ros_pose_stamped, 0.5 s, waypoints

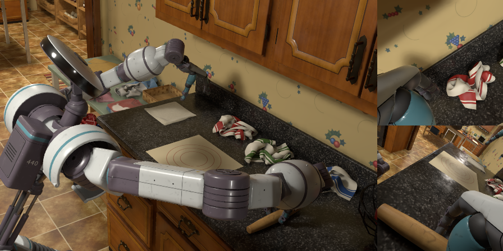R 656 -515 941, 0 0 -100, 3 100 0, 32, tips 21 32 153, 30 84 154, 6 84 154. L 813 170 1110, 0 0 -100, -100 0 0, 119, tips 22 14 152, 30 -130 154, 6 -130 154. Base. Camera -399 -1274 1957, 56 68 -47, 79 -61 6
right_pose: {position: {x: 0.6561, y: -0.5153, z: 0.9412}, orientation: {x: 0.013, y: 1.000, z: 0.001, w: 0.002}}
right_gripper: {position: 0.0316}
right_thumb: {thumb_x: 0.0214, thumb_y: 0.0318, thumb_z: 0.1527}
right_index: {index_x: 0.0297, index_y: 0.0840, index_z: 0.1542}
right_middle: {middle_x: 0.0060, middle_y: 0.0836, middle_z: 0.1545}
left_pose: {position: {x: 0.8128, y: 0.1702, z: 1.1099}, orientation: {x: 0.707, y: -0.707, z: 0.000, w: 0.000}}
left_gripper: {position: 0.1190}
left_thumb: {thumb_x: 0.0215, thumb_y: 0.0136, thumb_z: 0.1519}
left_index: {index_x: 0.0299, index_y: -0.1296, index_z: 0.1536}
left_middle: {middle_x: 0.0058, middle_y: -0.1302, middle_z: 0.1545}
base: {forward: 0.0000, left: 0.0000, turn_left: 0.000}

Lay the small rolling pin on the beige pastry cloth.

right_pose: {position: {x: 0.6568, y: -0.4895, z: 0.9822}, orientation: {x: 0.013, y: 1.000, z: 0.001, w: 0.003}}
right_gripper: {position: 0.0168}
right_thumb: {thumb_x: 0.0226, thumb_y: 0.0484, thumb_z: 0.1485}
right_index: {index_x: 0.0296, index_y: 0.0725, index_z: 0.1513}
right_middle: {middle_x: 0.0061, middle_y: 0.0771, middle_z: 0.1526}
